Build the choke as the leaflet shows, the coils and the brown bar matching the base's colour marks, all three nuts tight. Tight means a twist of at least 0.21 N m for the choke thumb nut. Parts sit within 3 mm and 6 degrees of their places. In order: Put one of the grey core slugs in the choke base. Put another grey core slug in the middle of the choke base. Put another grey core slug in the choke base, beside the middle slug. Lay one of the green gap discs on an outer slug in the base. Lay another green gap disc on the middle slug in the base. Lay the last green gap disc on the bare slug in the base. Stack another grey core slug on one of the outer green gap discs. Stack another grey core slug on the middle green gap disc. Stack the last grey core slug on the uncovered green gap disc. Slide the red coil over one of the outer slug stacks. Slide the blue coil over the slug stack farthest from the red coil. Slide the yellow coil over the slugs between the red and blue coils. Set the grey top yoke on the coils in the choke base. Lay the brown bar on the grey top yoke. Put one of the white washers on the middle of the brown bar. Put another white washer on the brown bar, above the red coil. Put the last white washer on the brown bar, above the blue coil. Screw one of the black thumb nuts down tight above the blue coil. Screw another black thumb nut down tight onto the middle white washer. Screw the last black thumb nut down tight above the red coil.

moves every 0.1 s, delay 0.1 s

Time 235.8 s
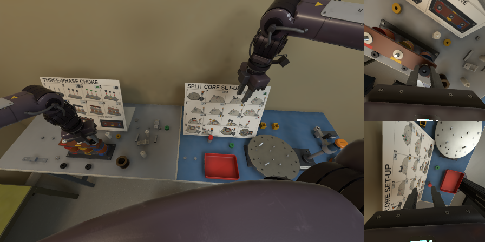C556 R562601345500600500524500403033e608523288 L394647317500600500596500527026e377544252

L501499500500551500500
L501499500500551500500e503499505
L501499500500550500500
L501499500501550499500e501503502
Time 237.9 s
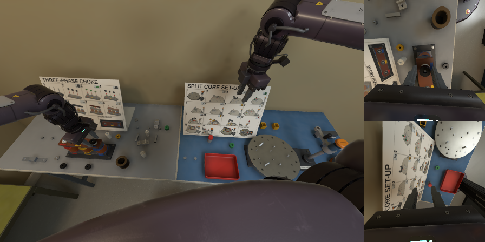C556 R562601345500600500524500403033e608523287 L394646317500600500477500403035e378540254

L500500498501450500500
L500499499501450500500e499505499
L500499499500449500500
L501499499500450500500
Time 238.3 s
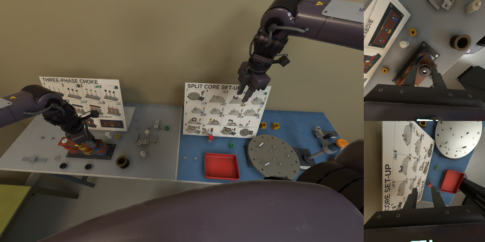C556 R562600345500600500524500403033e608523287 L394646317500600500559500419035e377543252

L500500499500450500500
L500500499500449500500
L500499499500449500500
L500499498500450500500
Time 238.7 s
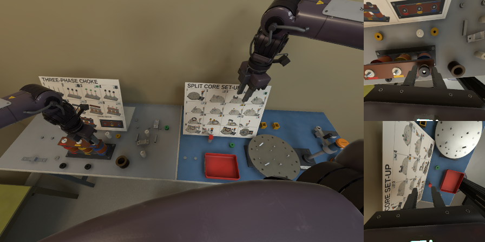C556 R562600345500600500524500403033e608523287 L394646317500600500597500475035e376547251

L500499498500450500500e501504501
L500499498500449500500
L500500499500449500500
L500500499500450500500
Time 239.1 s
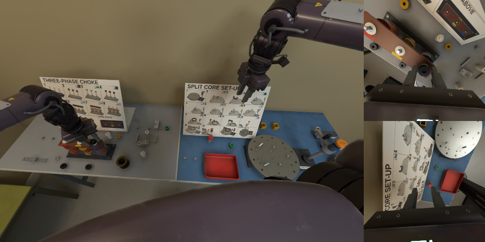C556 R562601345500600500524500403033e608523287 L394647317500600500586500551035e376550250

L500499499500450500500
L501500499500450500500e501505501
L501500499500449500500
L500498499500449500500
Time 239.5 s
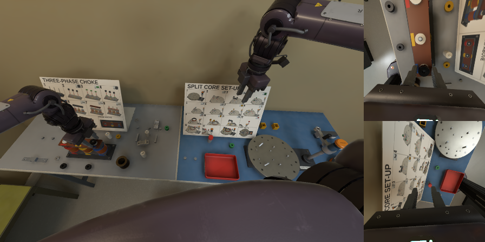C556 R562601345500600500524500403033e608523287 L394647317500600500516500599035e376553249

L500499499500450500500
L500500499500450500500e502504504
L500499499500450500500
L500499498500449500500e502500505
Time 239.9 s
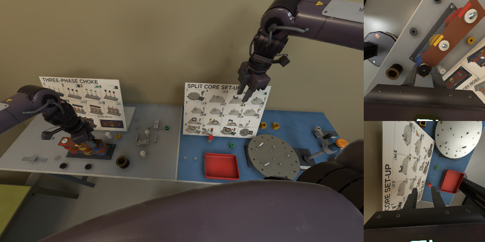C556 R562601345500600500524500403033e608523287 L394646317500600500442500581035e376555249

L500500498500449500500
L501499499500450500500e502502504
L500500498500450500500e501498503
L500499499500449500500
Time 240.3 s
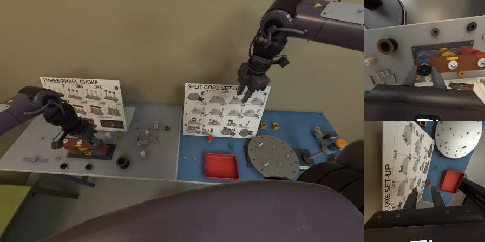C556 R562601345500600500524500403033e608523288 L394647317500600500401500516035e376556249

L500499499500449499500e501501502
L500499499500450500500
L500499499500453500477
L501500499500471500500
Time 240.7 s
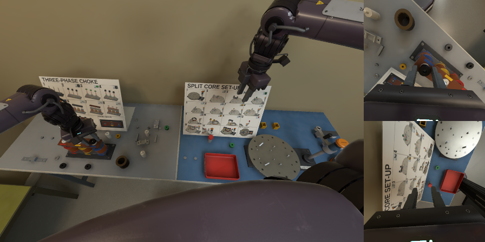C556 R562600345500600500524500403033e608523287 L394646317500600500413500450035e376555249

L500499498500490500500
L500499498500498500500
hold
hold
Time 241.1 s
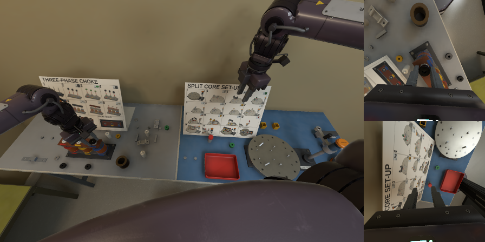C556 R562600345500600500524500403033e608523287 L394646316500600500437500423027e376556248

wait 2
L501499500501522500500
L501499500501544500500e501494503
L501499500500550500500
L501499500500550500500
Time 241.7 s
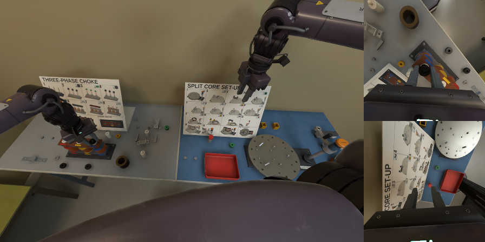C556 R562600345500600500524500403033e608523288 L394646317500600500415500448027e376555249

L501499499500550499500
L501499499500551499500e502494505
L501499499500551500500
L501499500501550500500
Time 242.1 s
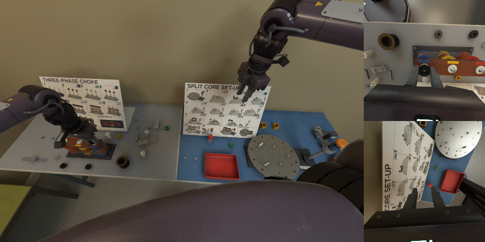C556 R562601345500600500524500403033e608523288 L394647317500600500403500523027e376554249

L501499500501551500500
L501499500500551500500e502494506
L501499500500550500500
L500499500500550500500
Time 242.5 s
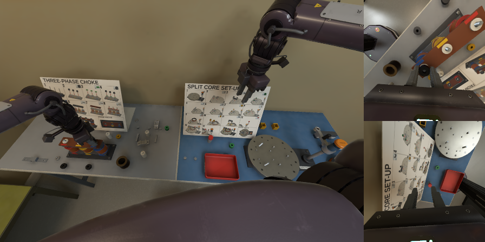C556 R562602345500600500524500403033e608524288 L394647317500600500439500579027e376552250

L500499500500551500500e501492506
L500499500500550500500
L500499500500550499500
L500499500500551499500
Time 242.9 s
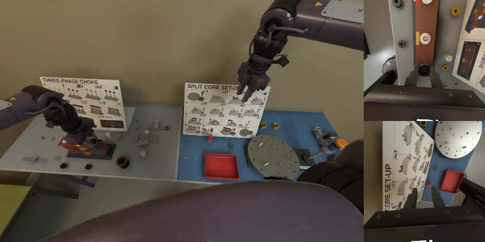C556 R562601345500600500524500403033e608523288 L394647317500600500522500598027e376548251

L500499500501551500500e504490506
L500499500501550500500
L501499500501550500500
L501499500501551500500
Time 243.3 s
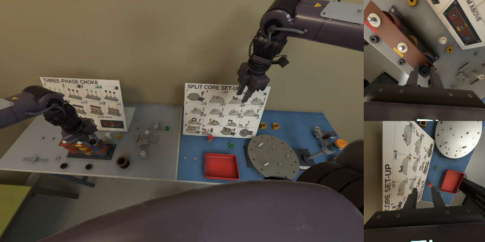C556 R562601345500600500524500403033e608523288 L394647317500600499584500554027e377545252

L501499500501551500500
L501499500501550500500
L501499500501550500500e502499503
L501499500500551500500
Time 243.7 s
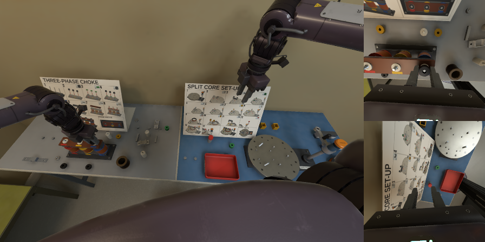C556 R562601345500600500524500403033e608523288 L394647317500600500598500479027e378542253

L501499500500551500500e501500502
L501499500501550499500
L501499500500550499500
L501499500500550500500
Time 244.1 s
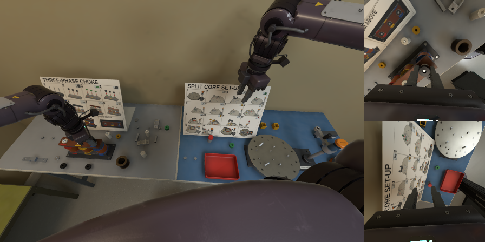C556 R562601345500600500524500403033e608523288 L394647317500600500562500422027e378541253

L501499500500551500500
L501499500500548500510
L501499500500530500508
hold
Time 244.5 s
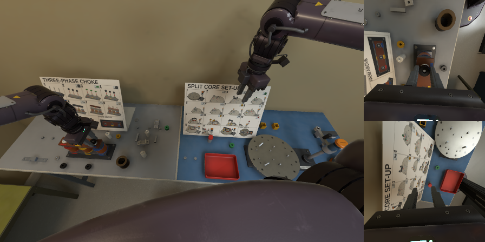C556 R562601345500600500524500403033e608523288 L394647317500600500481500402027e379538255

L501499500500502500500
L501499499500500500500
hold
hold
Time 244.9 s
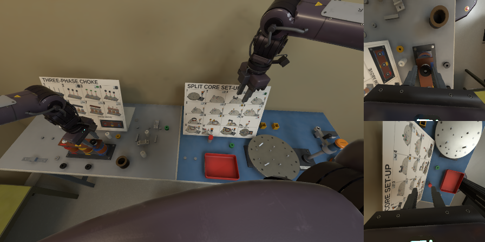C556 R562601345500600500524500403033e608523287 L394647317500600500472500404035e379537255

hold
hold
hold
L500500499500478500500
